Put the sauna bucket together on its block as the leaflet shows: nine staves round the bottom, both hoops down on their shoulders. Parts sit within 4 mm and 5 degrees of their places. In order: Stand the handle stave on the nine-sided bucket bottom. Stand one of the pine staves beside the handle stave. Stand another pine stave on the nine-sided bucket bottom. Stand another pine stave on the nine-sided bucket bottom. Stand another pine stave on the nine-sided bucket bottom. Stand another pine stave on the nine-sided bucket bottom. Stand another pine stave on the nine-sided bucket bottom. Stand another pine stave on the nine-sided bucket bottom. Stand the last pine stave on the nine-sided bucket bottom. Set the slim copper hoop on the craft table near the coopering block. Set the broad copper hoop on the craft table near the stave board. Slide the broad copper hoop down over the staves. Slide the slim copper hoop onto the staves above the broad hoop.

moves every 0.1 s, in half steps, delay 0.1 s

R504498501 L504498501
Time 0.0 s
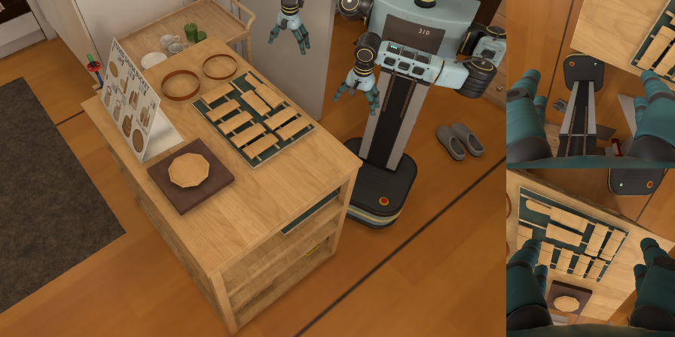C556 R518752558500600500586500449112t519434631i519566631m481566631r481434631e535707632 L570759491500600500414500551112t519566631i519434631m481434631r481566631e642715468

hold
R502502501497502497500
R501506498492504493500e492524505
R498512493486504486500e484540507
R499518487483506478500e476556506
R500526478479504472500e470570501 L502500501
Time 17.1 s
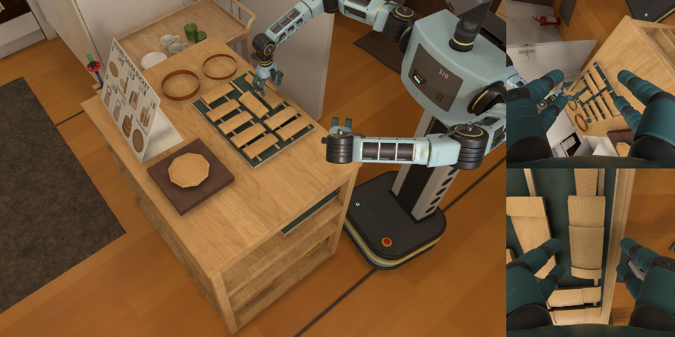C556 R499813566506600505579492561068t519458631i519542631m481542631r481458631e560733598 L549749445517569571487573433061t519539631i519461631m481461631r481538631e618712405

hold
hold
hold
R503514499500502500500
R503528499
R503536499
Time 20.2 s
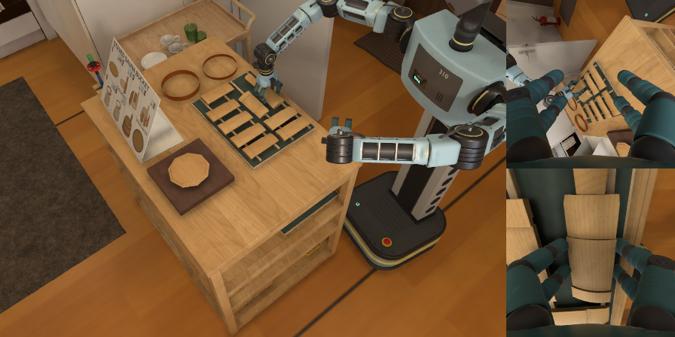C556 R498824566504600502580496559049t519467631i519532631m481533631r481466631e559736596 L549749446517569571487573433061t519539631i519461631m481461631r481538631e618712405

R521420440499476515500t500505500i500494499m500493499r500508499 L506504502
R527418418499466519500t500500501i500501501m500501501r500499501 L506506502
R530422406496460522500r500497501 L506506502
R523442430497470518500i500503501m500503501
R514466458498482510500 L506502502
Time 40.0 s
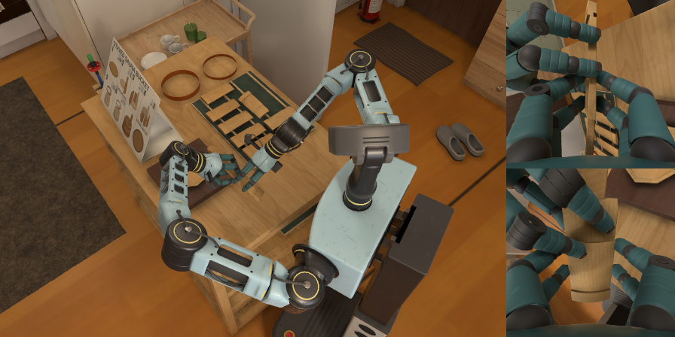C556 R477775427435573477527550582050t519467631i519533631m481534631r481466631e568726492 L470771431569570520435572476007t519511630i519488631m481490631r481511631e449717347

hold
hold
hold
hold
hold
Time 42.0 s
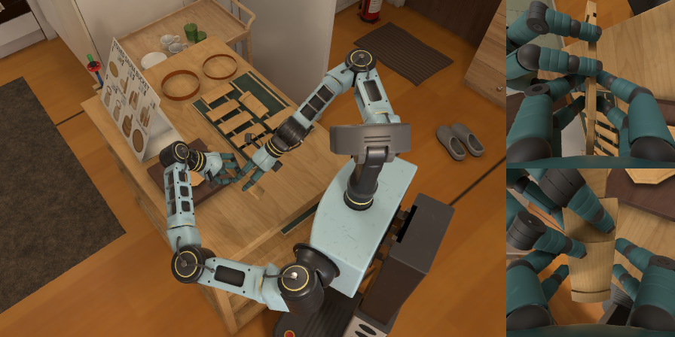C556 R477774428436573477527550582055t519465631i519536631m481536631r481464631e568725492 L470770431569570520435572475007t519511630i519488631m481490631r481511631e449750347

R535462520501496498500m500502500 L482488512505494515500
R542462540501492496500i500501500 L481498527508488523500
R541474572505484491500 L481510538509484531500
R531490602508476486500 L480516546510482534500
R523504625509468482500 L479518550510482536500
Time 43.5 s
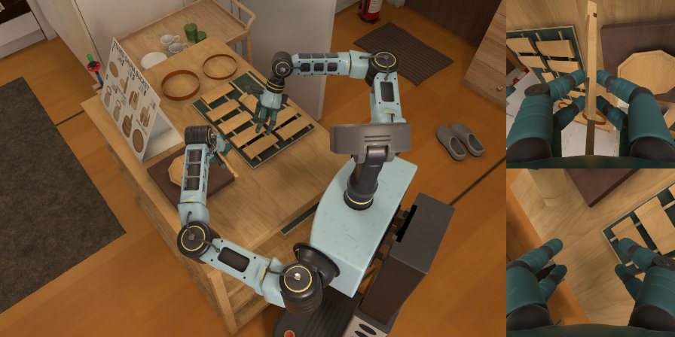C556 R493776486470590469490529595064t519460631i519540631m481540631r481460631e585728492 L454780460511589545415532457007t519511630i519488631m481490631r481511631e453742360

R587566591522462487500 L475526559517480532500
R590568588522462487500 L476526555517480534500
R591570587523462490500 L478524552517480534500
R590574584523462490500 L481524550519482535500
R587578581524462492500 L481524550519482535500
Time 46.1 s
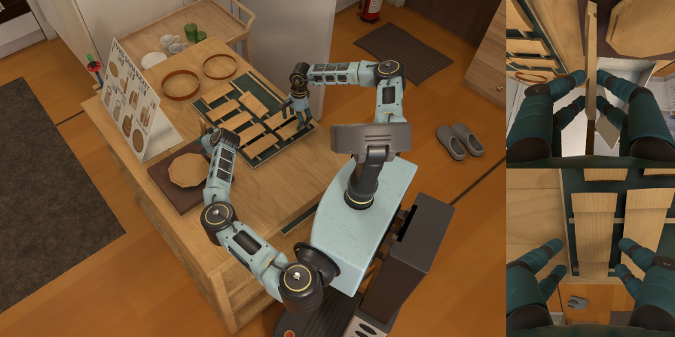C556 R524813519494600493439502579064t519460631i519540631m481540631r481460631e593736491 L442794482460571558421505439007t519511630i519488631m481490631r481511631e464746374

R499536497e488502504
R499536497e486502503
R501532498e489502502
R501528496502500501500e491506501
R505522491e496506500
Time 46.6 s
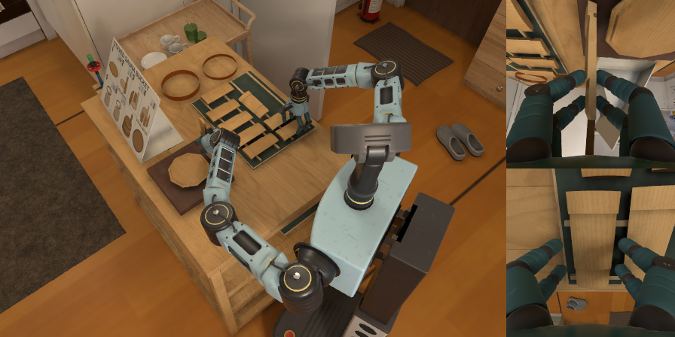C556 R523820520494600494439501579064t519460631i519540631m481540631r481460631e591736491 L442794482460571558421505439007t519511630i519488631m481490631r481511631e464746373

R507514488e503504499
R510506485e507500498
R511498483
R507482488
R503466493
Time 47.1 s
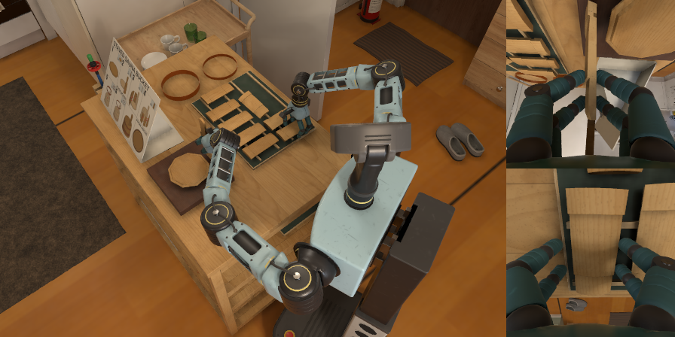C556 R524823518494600495439500579064t519460631i519540631m481540631r481460631e592737491 L442794482460571558421505440007t519511630i519488631m481490631r481511631e464746374

R498458499
R497460503
R497470503
hold
hold
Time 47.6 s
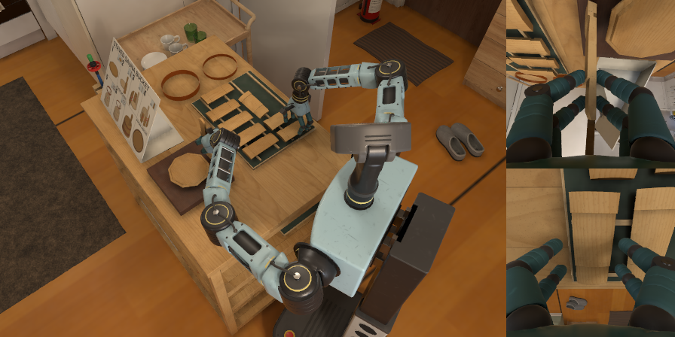C556 R524816518494600495439500579064t519460631i519540631m481540631r481460631e594736491 L442794482460571558421505439007t519511630i519488631m481490631r481511631e464746374

hold
hold
R499508497499502502500 L497500492
R498520499499504502500 L492504488501502498500
R498530499 L489506485
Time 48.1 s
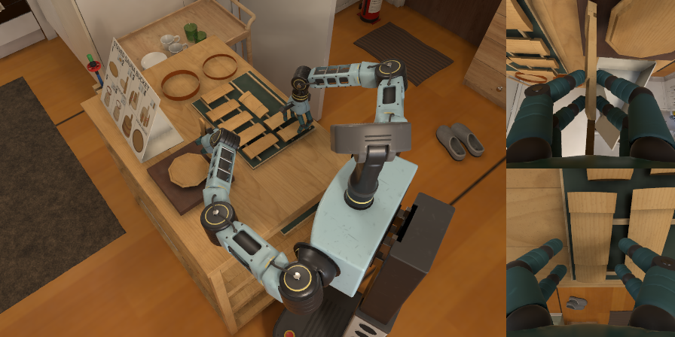C556 R524816518493600495440500580064t519460631i519540631m481540631r481460631e594736491 L442795482460571558421505439007t519511630i519488631m481490631r481511631e464746373

R499534497500504500500 L489508485
R499534497 L489508485
R501530496 L489506485501502498500
L492504488
hold
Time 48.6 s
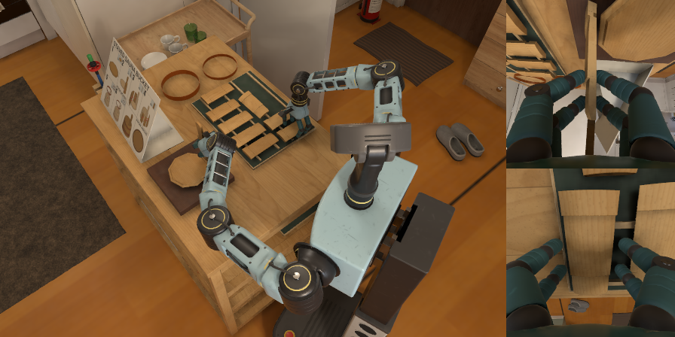C556 R524823519493600495441500581064t519460631i519540631m481540631r481460631e592737491 L439796480461571559420506440007t519511630i519488631m481490631r481511631e462747371

R501502496 L500500496500500500500
hold
L501498496
R501498498
hold
L500500496
hold
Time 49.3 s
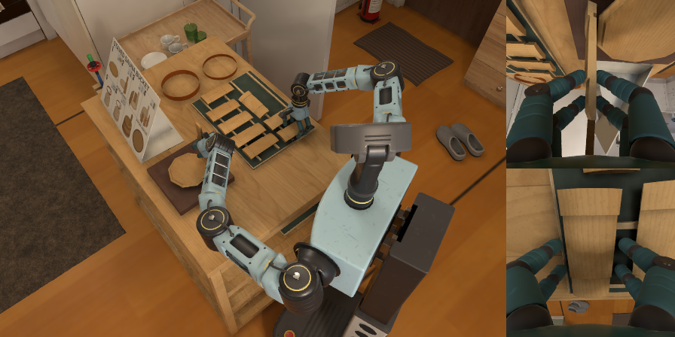C556 R524824519493600495441500581064t519460631i519540631m481540631r481460631e591737491 L439797479462571559420506441007t519511630i519488631m481490631r481511631e462747370

L501502496
hold
L501500496
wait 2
Rt500505500i500489500m500490500r500505500 L500498496
L500496496
Rt500505500i500495500m500495500r500505500 L498496495
Rt500501500m500496500r500505500 L496496494
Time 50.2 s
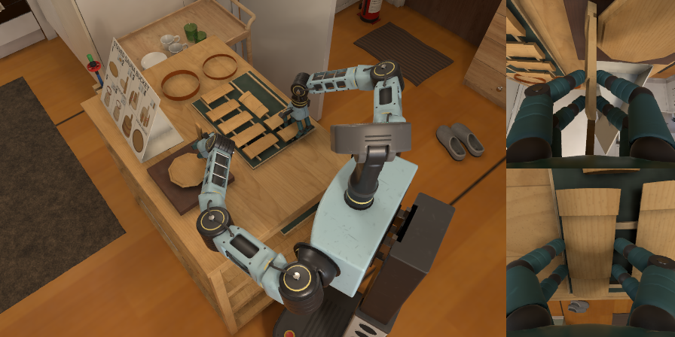C556 R524824519493600495441500581054t519464631i519533631m481533631r481464631e591738491 L439797479462571559420506441007t519511630i519488631m481490631r481511631e462748370

Rm500497500r500505500 L495496492
Ri500499500m500499500r500501500
Rt500504500i500493499m500494499r500505499 L495498492
Rt500505500i500491499m500492499r500506499 Li500526485r500479489
Ri500492499 L497500492
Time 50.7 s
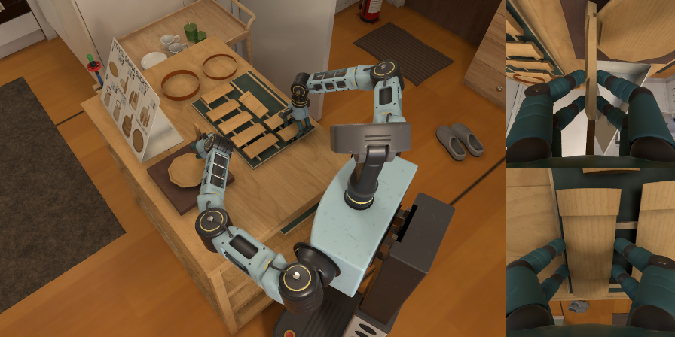C556 R524824519493600495441500581053t519464631i519534631m481532631r481466631e591737491 L438797479462571559420506441007t519511630i519488631m481490631r481511631e461747370

hold
Rm500494499
hold
hold
R501488496 Lt500492497i500514494m500511496r500489496
R501474496 Lt500501500i500501500m500499500r500499500
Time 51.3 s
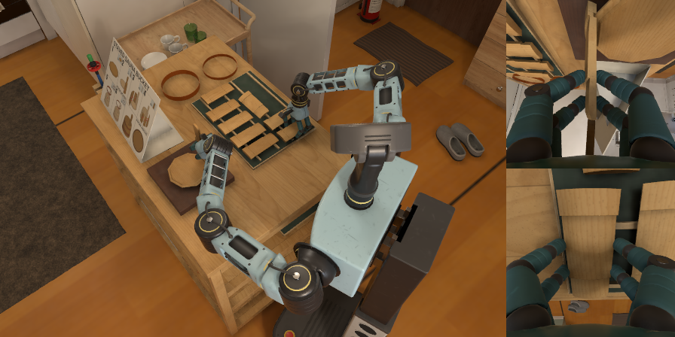C556 R524824519493600495441500581052t519465631i519533631m481531631r481466631e591737491 L437797478462571559420506441007t519511630i519488631m481490631r481511631e461748369

R500456496502502501500 Lt500502500i500498500m500498500r500502500
R498444493503506499500 Lt500504500i500496500m500496500r500504500
R495440485504516495500 Lt500510500i500490500m500489500r500511500
R493442480505526491500 L501498496t500523500i500475499m500477499r500524499
R490446475504532489500 L507488488t500519500i500481500m500480500r500520500
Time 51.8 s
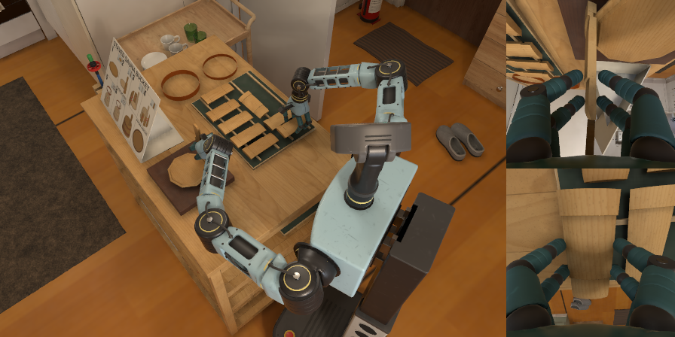C556 R524815518494600497445499584053t519465631i519533631m481531631r481466631e594736491 L437797478462571559420506441022t519519631i519481631m481482631r481518631e461748369

R489450474505534487500 L514474475
R489452472505536487500 L524454460r500505500
R490454470505536487500 L533442448i500499500
R490454470503536486500 L538438446494508500500
R488456470503536486500e472484506 L541444449485514499500e478480474
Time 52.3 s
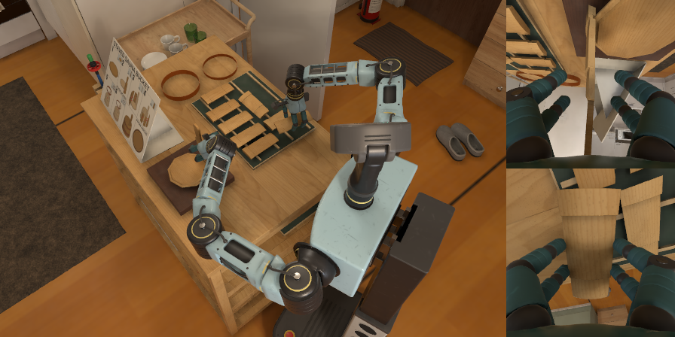C556 R522806513502600501467500594052t519465631i519533631m481531631r481466631e593734491 L441790473462571559420506441054t519535631i519465631m481465631r481535631e457746364

R488460470501536485500 L542456458477524500500e484462485
R487462467501536485500 L540468468470530499500
R486464465501536487500 L539476472466536500500
R484466464501536487500 L540480475465538502500
R483468461499536487500 L540480475467540502500
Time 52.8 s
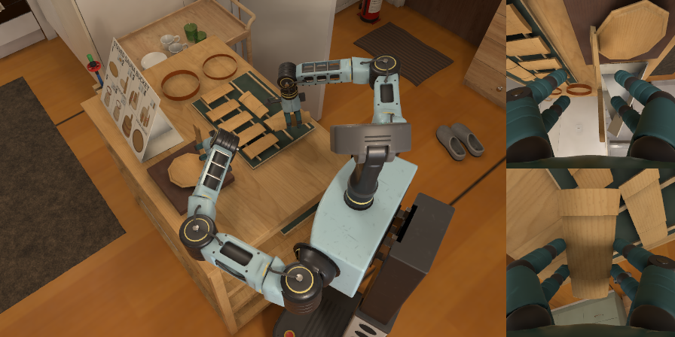C556 R519798507511599500491501600052t519465631i519533631m481531631r481466631e588732492 L449783466471580552411497455054t519535631i519465631m481465631r481535631e453739361

R483470461499536485500 L542480475469542503500
R482472459499538485500e455486504 L542482475471542504500
R482476459499538485500e458484503 L544480476472544506500
R481478456499536487500 L542480475476544508500
R481478456499536487500 L542480474477546508500
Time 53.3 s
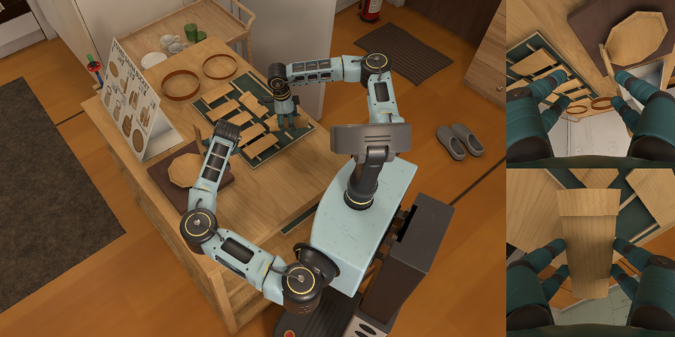C556 R516793499520598496517500599052t519465631i519533631m481531631r481466631e581730493 L457780461482589541402488484054t519535631i519465631m481465631r481535631e454734362

R479480453497536486500 L545480472481546510500
R479480453496536488500 L545482472483546511500
R479482453494536487500 L545482472487546512500
R479482453494536487500 L545482472489548511500
R479482453494536487500 L545480472491548512500
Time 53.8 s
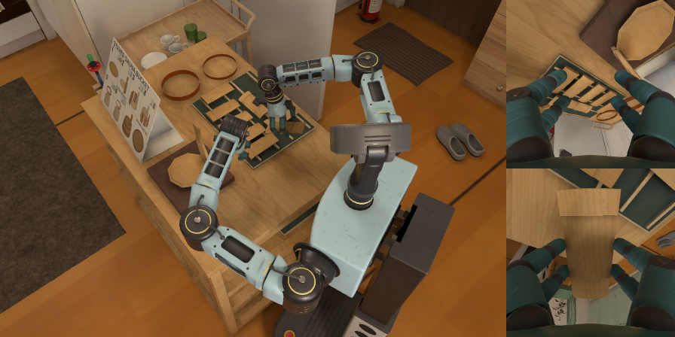C556 R512789491527595488540500592052t519465631i519533631m481531631r481466631e574728493 L466776457487593535403480517054t519535631i519465631m481465631r481535631e454731363

R479482453494538489500 L546480471495548513500
R479482453494538489500 L546480471499548515500
R479482453491536490500 L546482471501548515500
R479482453491536490500 L548482471504548517500
R479482453491536490500 L546482471506546517500
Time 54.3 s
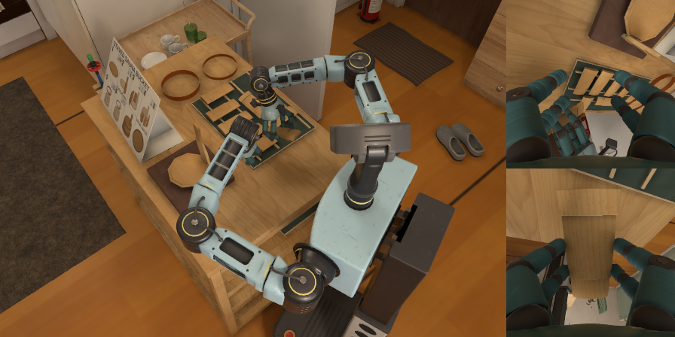C556 R508786482530592476562500578052t519465631i519533631m481531631r481466631e568727492 L475773452490593537416472547054t519535631i519465631m481465631r481535631e453728360

R481482454491536490500 L546482471511546517500
R481484454490536492500 L544482470512544518500
R481484454488536491500e486492497 L543482472514544518500
R479484453488538491500e488496498 L543484472516544519500
R481482454488538493500e490494498 L543484472519542518500
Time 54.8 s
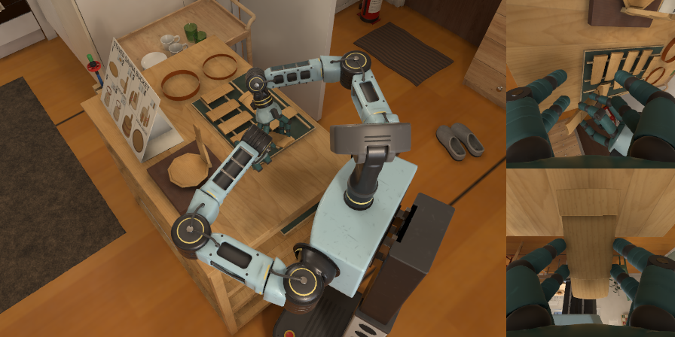C556 R504783473529588463579500561052t519465631i519533631m481531631r481466631e565727492 L484769447491588547439458567054t519535631i519465631m481465631r481535631e450727356

R479482453488538493500e498502499 L541484473521540517500
R481482454487536495500e500502500 L541484473523540518500
R481482454487536495500 L539486472525540518500
R481482454487536495500 L538486474528538517500
R483482455487536495500 L538488474530536516500
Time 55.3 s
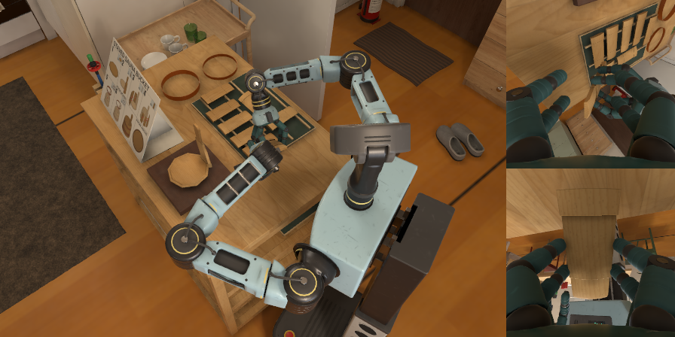C556 R500779464522584449592500539052t519465631i519533631m481531631r481466631e564727492 L492766442495579561466441573054t519535631i519465631m481465631r481535631e448727350

R484484459488532498500 L535488477528532515500
R487488467490526498500 L529490479525528512500
R492492477 L521492485516520508500
R496494488496510499500 Le495502485
hold
